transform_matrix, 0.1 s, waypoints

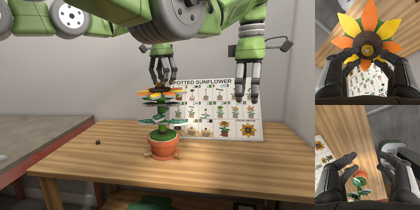R 456 -337 278, 0 0 -100, -100 1 0, 49, tips 18 -33 147, 18 32 147, -18 32 146, -18 -32 147. L 542 -36 302, 0 0 -100, 47 88 0, 36, tips 18 26 147, 18 -26 146, -18 -25 147, -18 25 146. Base. Camera -102 -366 402, 84 47 -26, 47 -88 -7
right matrix: -0.009 -1.000 -0.002 0.456 -1.000 0.009 0.001 -0.337 -0.001 0.002 -1.000 0.278; gripper: 0.049; thumb: 0.018 -0.033 0.147; index: 0.018 0.032 0.147; middle: -0.018 0.032 0.146; ring: -0.018 -0.032 0.147
left matrix: -0.880 0.475 -0.005 0.542 0.475 0.880 0.000 -0.036 0.004 -0.002 -1.000 0.302; gripper: 0.036; thumb: 0.018 0.026 0.147; index: 0.018 -0.026 0.146; middle: -0.018 -0.025 0.147; ring: -0.018 0.025 0.146
base: 0.000 0.000 0.000

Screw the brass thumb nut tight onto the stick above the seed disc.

right matrix: -0.009 -1.000 0.000 0.456 -1.000 0.009 0.004 -0.338 -0.004 0.000 -1.000 0.279; index: 0.018 0.033 0.147; middle: -0.018 0.031 0.146
left matrix: -0.976 -0.217 -0.005 0.543 -0.217 0.976 -0.002 -0.024 0.005 0.000 -1.000 0.302; ring: -0.018 0.026 0.146
